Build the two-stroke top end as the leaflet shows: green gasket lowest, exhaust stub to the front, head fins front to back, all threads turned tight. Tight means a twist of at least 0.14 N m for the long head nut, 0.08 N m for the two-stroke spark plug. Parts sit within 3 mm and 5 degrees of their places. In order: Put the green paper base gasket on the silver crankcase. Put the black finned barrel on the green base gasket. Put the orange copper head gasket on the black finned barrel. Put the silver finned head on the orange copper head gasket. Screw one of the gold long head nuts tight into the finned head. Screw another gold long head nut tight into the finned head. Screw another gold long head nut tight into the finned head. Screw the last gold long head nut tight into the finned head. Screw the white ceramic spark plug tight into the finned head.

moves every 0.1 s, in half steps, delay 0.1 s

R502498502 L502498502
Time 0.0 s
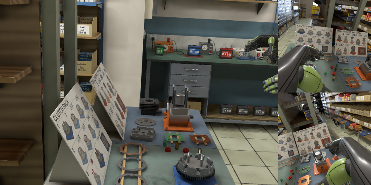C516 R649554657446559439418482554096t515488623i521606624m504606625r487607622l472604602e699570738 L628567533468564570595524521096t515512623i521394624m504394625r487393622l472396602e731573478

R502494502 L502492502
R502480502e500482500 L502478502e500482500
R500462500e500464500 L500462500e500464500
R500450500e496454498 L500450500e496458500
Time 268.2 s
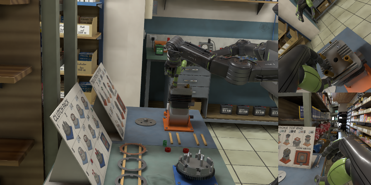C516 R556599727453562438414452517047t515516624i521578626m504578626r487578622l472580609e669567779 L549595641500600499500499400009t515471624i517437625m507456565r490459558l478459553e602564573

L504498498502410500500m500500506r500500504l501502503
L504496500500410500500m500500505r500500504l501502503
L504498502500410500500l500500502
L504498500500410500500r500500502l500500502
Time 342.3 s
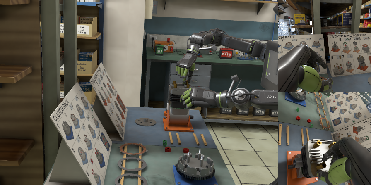C516 R566597656500600501448501414011t515528625i515566625m506543571r490540563l479539558e614551743 L554598570454563563586549515015t515474624i515432625m506457574r490460566l479461560e666569513

R502500502500412502500m500500502r500500502l500501501e476532462
R502500502500406500500t500505500i500496500m500501502
R504498502500398500500
R506498500500408500500t500505500i500496500
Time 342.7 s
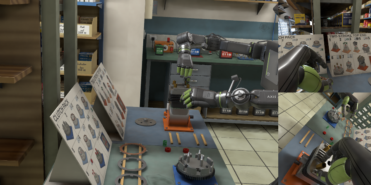C516 R566597656500600500511500401009t515530625i515565625m506543573r490540566l479539559e609558735 L554598570454563563586549515015t515474624i515432625m506457574r490460566l479461560e666569513

R504498500500446500500t500505500i500496500
R504498502500476500500t500500499i500496500
R504498504502488502500t500501499i500496500
R502498504502510502500i500496500e504492508
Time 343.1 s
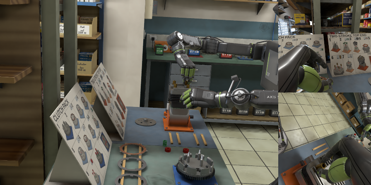C516 R566597655500600499553499415003t515533625i516559625m506544574r490540566l479539559e605560724 L554598570454562563586549515015t515474624i515432625m506457574r490460566l479461560e666569513

R502498502502550500500
R500498504500582500500t501508498i501493498m500500499r500500499
R500500506498592502500t502517495i503486494m500500497r500500497l500500497e532484574
R500498504498592502500t503524492i504478490
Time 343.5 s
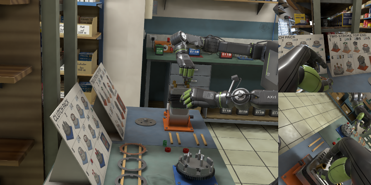C516 R567597655500600501525501403002t515533624i516557626m506544574r491540566l479539559e608559732 L554598570454563563586549515015t515474624i515432625m506457574r490460566l479461560e666569513

R500498504498592500500t502522492m500500497r500500497
R500498502498590502500t502520492i503478490m500500497r499500497l501501498
R498496504500588502500m500500497l501501498
R496496504500586502500m500500497r500500497l501501498e508452498
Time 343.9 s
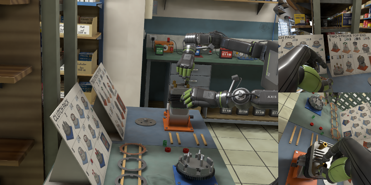C516 R567597655500600500460500409000t514538623i518554625m506544570r490540562l479540556e614552743 L555597570454562563586549515015t515474624i515432625m506457574r490460566l479461560e666569513

R496498506500586502500i503481491m500500497l500500498e498470486
R498498510500586502500t504520492m500500497r500501497l500500498
R498496510500590502500
R498496506500590502500t503515494i499483492m500500498l500500499
